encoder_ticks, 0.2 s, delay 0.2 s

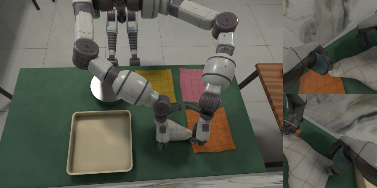R joints 134 -2 -110 63 70 -63 78, 928 212 836, 0 1 -100, 100 -6 0, 52, tips 21 22 153, 30 94 155, 6 94 154. L joints -40 128 66 80 81 -47 34, 936 396 868, 0 0 -100, -100 0 0, 0, tips 22 -53 151, 29 -70 154, 6 -67 153. Torso joints 291. Base. Camera 1117 32 1850, -42 8 -90, 6 100 5
3570,2031,800,2763,2842,1327,2930,52,21,22,153,30,94,155,6,94,154,1593,3503,2802,2956,2968,1512,2438,0,22,-53,151,29,-70,154,6,-67,153,291,0,0,2048

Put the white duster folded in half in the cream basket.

3547,2032,815,2760,2811,1324,2933,52,21,22,153,30,94,155,6,95,154,1594,3503,2803,2956,2969,1512,2438,0,25,-75,142,29,-52,146,6,-62,151,290,0,0,2048
